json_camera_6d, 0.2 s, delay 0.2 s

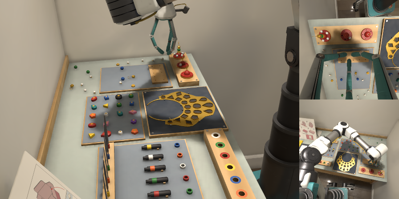R 69 -198 1377, 5 85 52, -44 48 -75, 17, tips 0 -15 197, 13 7 197, -13 7 197. Base. Camera 658, -4 -85 -53
{"arm": {"position": [0.069, -0.198, 1.377], "rotation": [0.895, 0.196, -0.400, -0.443, 0.485, -0.754], "gripper": 0.017, "thumb": [0.000, -0.015, 0.197], "index": [0.013, 0.007, 0.197], "middle": [-0.013, 0.007, 0.197]}, "base": [0.000, 0.000, 0.000]}

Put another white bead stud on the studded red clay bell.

{"arm": {"position": [-0.066, -0.167, 1.360], "rotation": [0.947, 0.135, -0.292, -0.319, 0.509, -0.800], "gripper": 0.000, "thumb": [0.000, -0.006, 0.195], "index": [0.001, 0.001, 0.192], "middle": [0.000, 0.000, 0.193]}, "base": [0.000, 0.000, 0.000]}
